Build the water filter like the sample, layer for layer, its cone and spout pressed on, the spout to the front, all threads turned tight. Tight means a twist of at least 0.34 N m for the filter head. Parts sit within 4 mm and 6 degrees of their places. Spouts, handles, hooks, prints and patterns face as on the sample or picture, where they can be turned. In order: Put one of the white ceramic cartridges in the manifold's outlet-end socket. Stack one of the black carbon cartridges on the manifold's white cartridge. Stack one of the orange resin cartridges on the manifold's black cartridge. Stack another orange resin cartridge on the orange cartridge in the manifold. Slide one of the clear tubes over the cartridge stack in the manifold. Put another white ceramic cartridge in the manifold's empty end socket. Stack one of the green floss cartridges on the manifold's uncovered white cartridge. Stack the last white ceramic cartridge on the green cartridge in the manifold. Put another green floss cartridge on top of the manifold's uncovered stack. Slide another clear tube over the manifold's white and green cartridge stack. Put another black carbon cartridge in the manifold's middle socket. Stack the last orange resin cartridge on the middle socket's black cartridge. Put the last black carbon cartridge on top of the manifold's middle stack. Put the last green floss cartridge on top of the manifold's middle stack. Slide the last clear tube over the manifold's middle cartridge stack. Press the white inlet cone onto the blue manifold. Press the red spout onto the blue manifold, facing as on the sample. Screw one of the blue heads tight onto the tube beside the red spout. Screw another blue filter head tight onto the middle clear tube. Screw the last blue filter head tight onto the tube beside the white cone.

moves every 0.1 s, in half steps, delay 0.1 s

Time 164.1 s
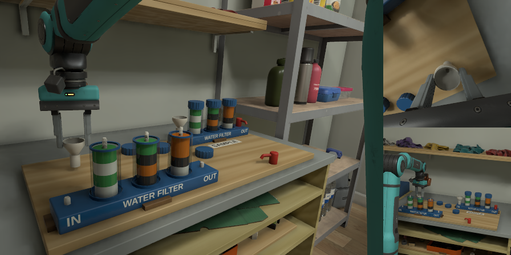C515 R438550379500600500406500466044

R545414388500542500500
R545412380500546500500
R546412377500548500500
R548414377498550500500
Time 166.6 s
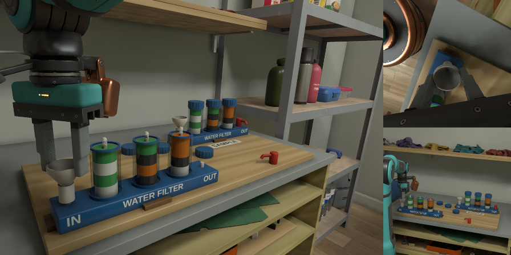C515 R454547335501600500403501525046

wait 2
R502502499500500500490
R502506499
R502510499
R501514498
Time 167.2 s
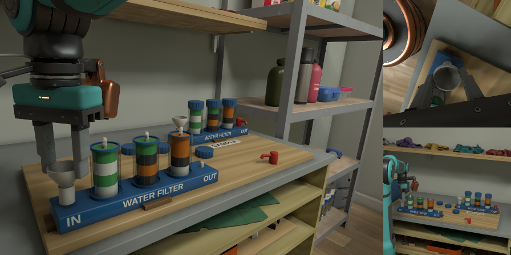C515 R454548335501600500403501525046

R501516498
R501522498
R502522499
hold
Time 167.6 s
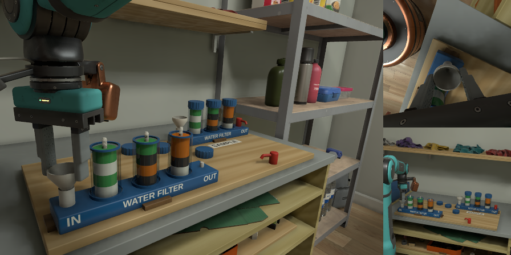C515 R454549335501600500403501525046

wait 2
R501514498
R501506498
R501500498
R502496499
R502494499
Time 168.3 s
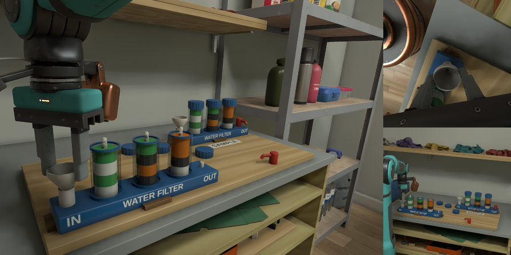C515 R454549335501600500403501525046

hold
hold
hold
R503494497500500500512
hold
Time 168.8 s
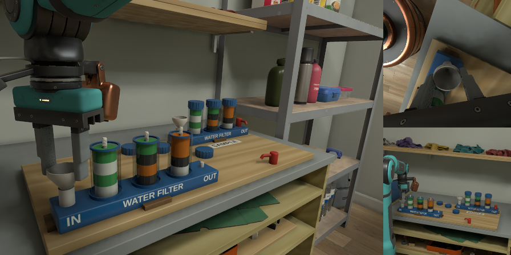C515 R454549335501600500403501525058

hold
hold
R502484499
R502458499
R512430507502504499500
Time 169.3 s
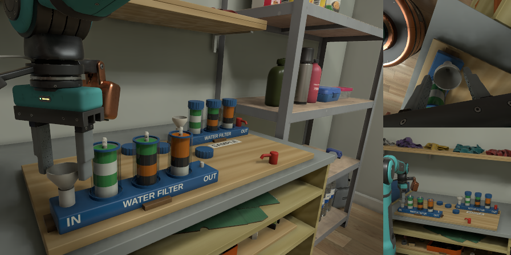C515 R454548335501600500403501525058

R532408521502508499500
R560410538500514500500
R586428557500522500500
R607452570500526500500
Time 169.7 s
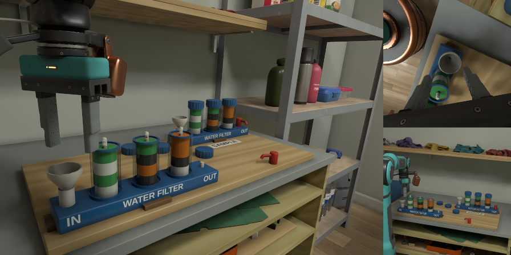C515 R460535339501600500405501530058

R618472577500530500500
R624484580502530499500
R625492580502532499500
R624498581501532497500
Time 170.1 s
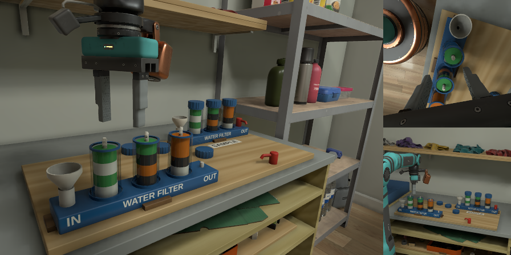C515 R477530351501600500410501544058

R626500581501532497500
R626504582501530497500
R625508581502530499500
R624518580502530499500
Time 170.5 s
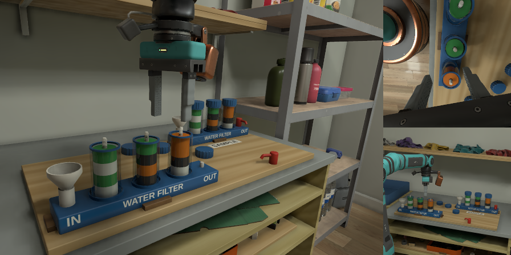C515 R494530362501600499418501557058

R620530579502530499500
R620542580502530499500
R619548579501530499500
R619550577501530499500
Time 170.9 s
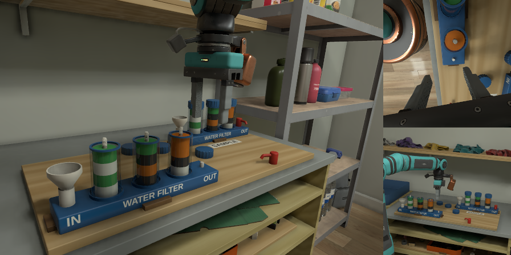C515 R515535376501600500430501571058

R618550576501530499500
R619550577501530498500
R618548577501530498500
R619548578501530498500
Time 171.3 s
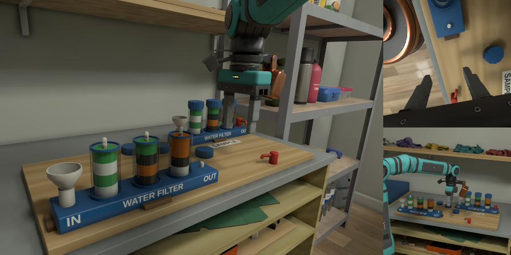C515 R531541387500600500440501580058

R619550578501530498500
R610552573502528497500
R595556563501524498500
R571548546501518498500
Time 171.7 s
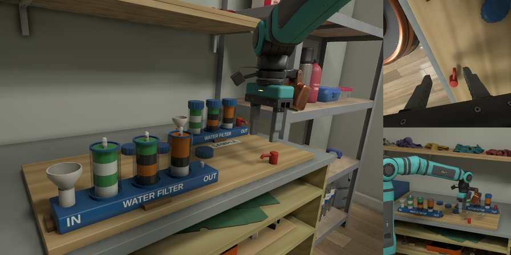C515 R551550400501600500456501590058

R543532525
hold
hold
hold
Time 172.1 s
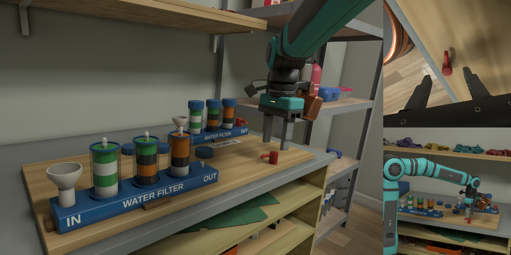C515 R558555405501600500461501592058

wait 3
R499498497
hold
hold
R497514497502500501474
R498530495
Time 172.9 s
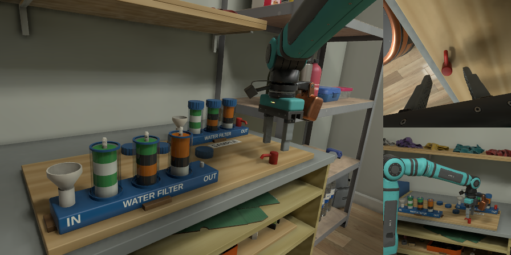C515 R558556405501600500461501592050

R500538496
R499534497
R501522498
hold
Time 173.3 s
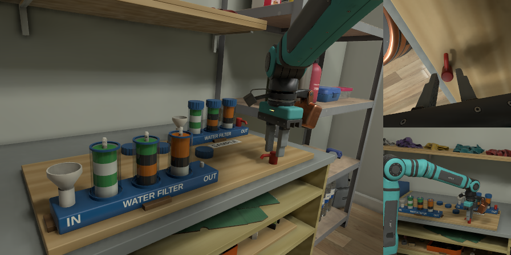C515 R558562405501600500461500592032

hold
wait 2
R499498497502500501481
hold
hold
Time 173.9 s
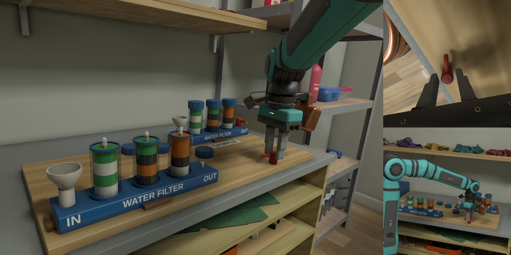C515 R558562405501600501461500592022

R499496497500500500500
R497486497500496500500
R490468492500488500500
R480458485500476500490
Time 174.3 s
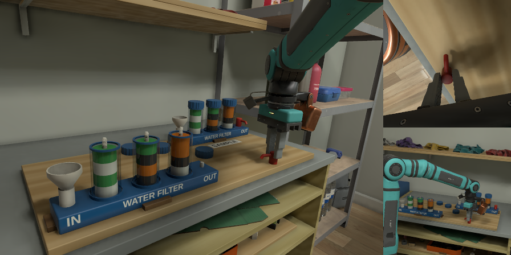C515 R557562405501600501460500592020

R470460480500464500500
R461470475500456500500
R457478474500450500500
R456482472500448500500
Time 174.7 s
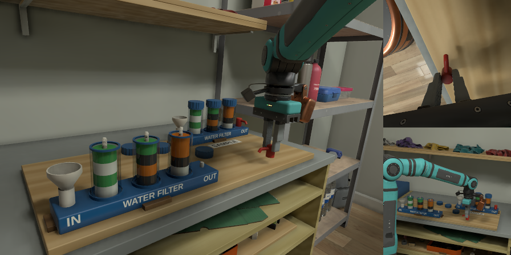C515 R553556402501600501444500583020

R456484473500448500500
R455484473499448502500
R454484472499448501500
R455484473500448500500
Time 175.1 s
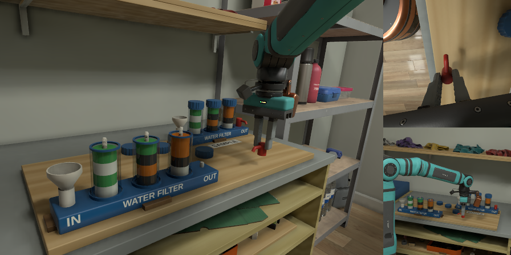C515 R546554398501600501423500564020

R455484471500448500500
R454482470500448500500
R456482470500448500500
R456482472500448500500
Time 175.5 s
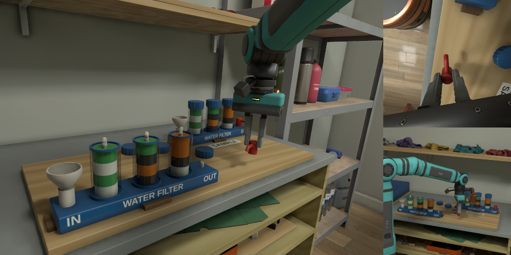C515 R539552394501600501408500539020

R455484472500448500500
R454484472500448500500
R454484472500448500500
R455484473500448500500
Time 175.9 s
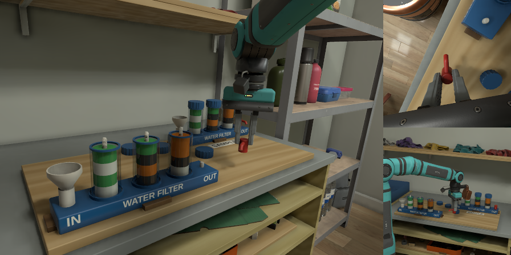C515 R532550390501600501401501512020

R455484472500448500500
R456484473498448500500
R456484471498448502500
R455484472500448502500
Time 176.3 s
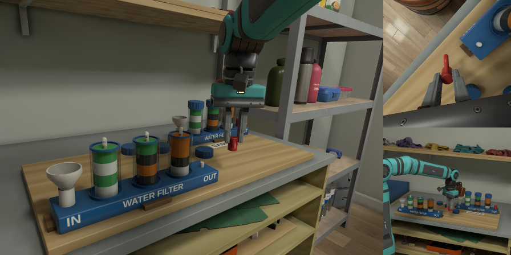C515 R525548386501600501401501484020

R457482473500448502500
R456482473500448500500
R454482473500448500500
R456484472500448500500
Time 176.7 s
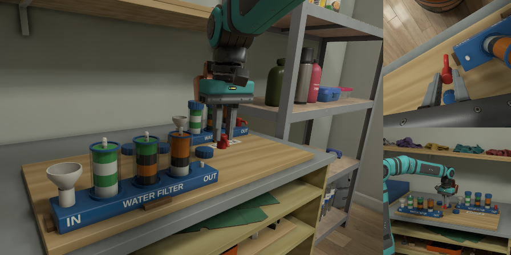C515 R519546382501600501408501460020

R456486472500446500500
R459498475500450500500
R465520477500458500500
R475530484499470502500
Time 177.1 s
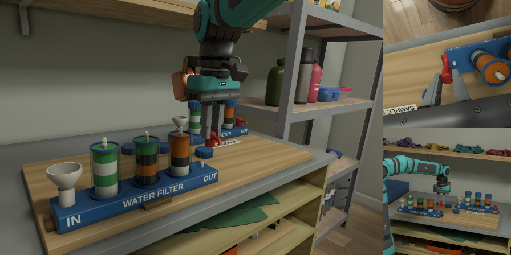C515 R511544378501600501426501433020

R486526489
hold
hold
hold
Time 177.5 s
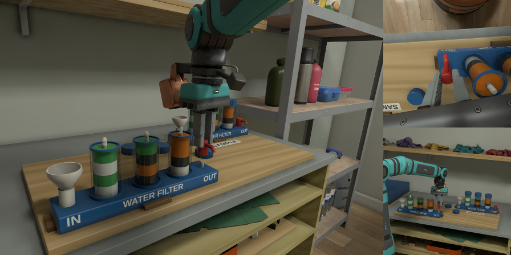C515 R508548377500600500433500426020

hold
R501512499
R503526500501500501500
R503534500
R501530499
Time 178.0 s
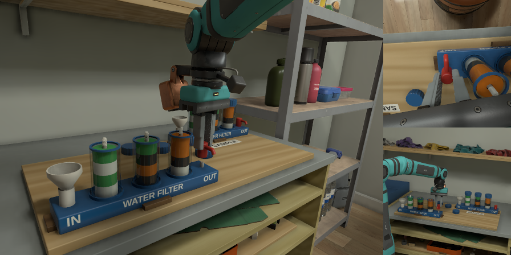C515 R508551377500600501433500426020

R501520499501500501500
hold
hold
hold
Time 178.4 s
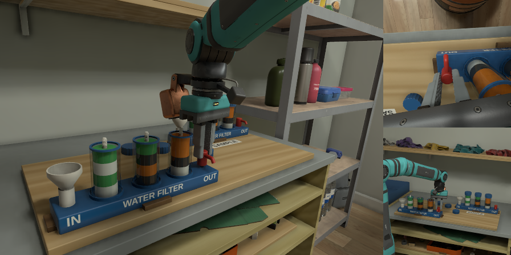C515 R508554377499600501433500426020

hold
R499502499
R499506499
R499512499
R501516499
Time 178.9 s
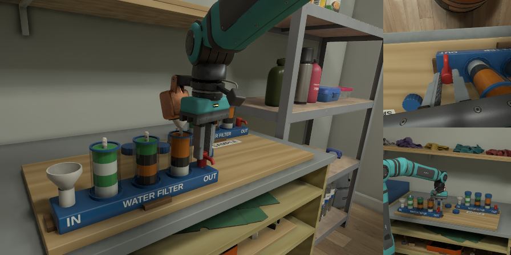C515 R508555377499600501433500426020

R501518499
R501522499
hold
hold
hold
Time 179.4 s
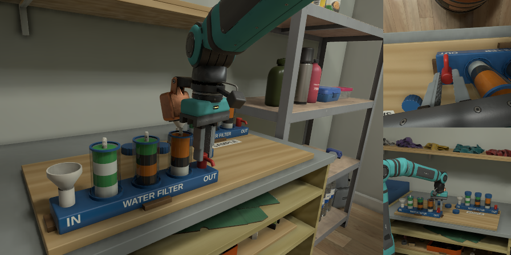C515 R508556377499600501433500426020

R500514497
R500506497
R500500497
R501494499
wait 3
R500494497500500500512
hold
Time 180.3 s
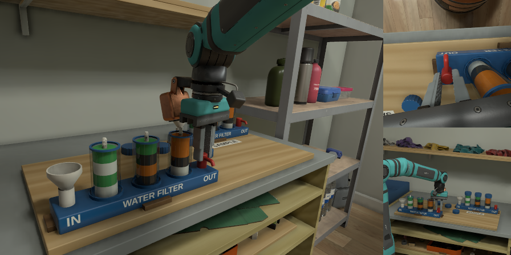C515 R508555377499600501433500426020

hold
hold
R500494500
R501470499
R501446501501498499500
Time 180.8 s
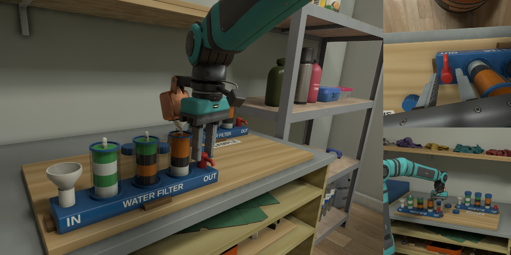C515 R508555377499600501433500426032

R503434521501488499500
R505444547500476500500
R507476574500464500500
R510508590500458500500
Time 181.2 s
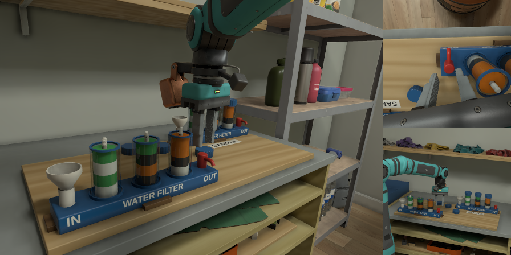C515 R509546381499600501438501421032

R510530597500452500500
R510540599502450499500
R510546600502450499500
R511546599502450499500
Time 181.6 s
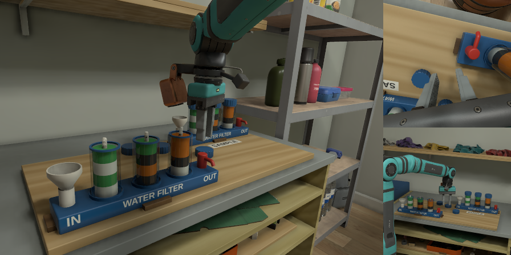C515 R510550396499600501460500408032

R511542593502454499500
R508534579500460500500
R505524554500474500500
hold
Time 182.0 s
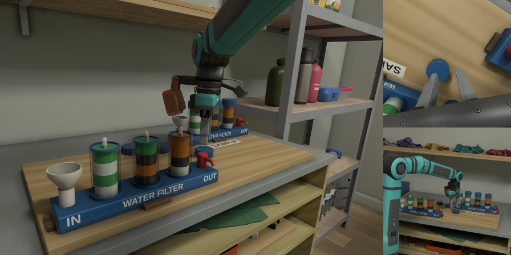C515 R512557411499600501484501401032

hold
R500498500502498500500
hold
hold
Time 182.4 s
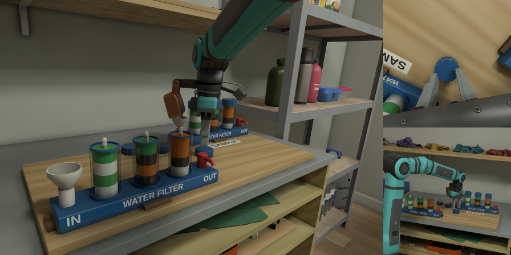C515 R512558413499600501487501401032

R500498498500500500528
hold
hold
hold
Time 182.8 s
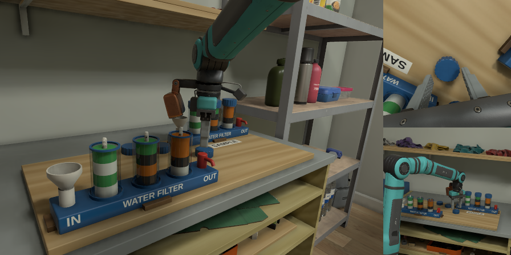C515 R512558413499600501488501401060

R501500496
R501514496
R501530496500500498500
R500538496
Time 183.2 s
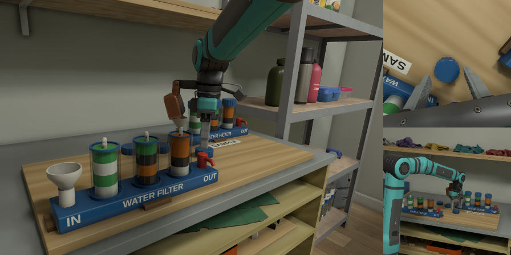C515 R512560413499600501488501401060

R500536498
R500522498
hold
hold
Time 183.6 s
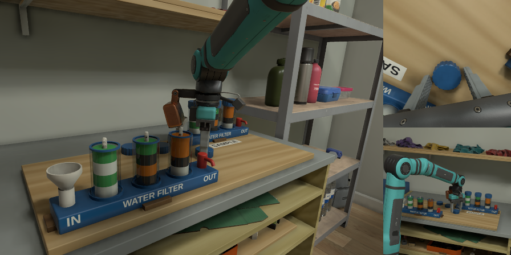C515 R512565413500600501488501401060

R500500498
hold
hold
R500498498500500500482
hold
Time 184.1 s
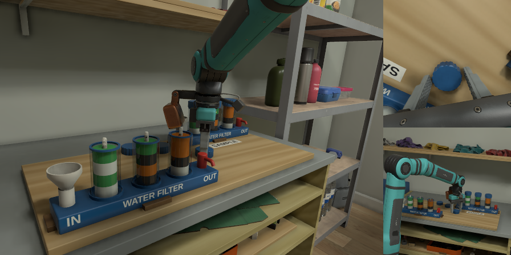C515 R512566413500600501488501401052

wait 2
R500494496
R497474490500498500492
R494452481500494500500
R487428457500484500500
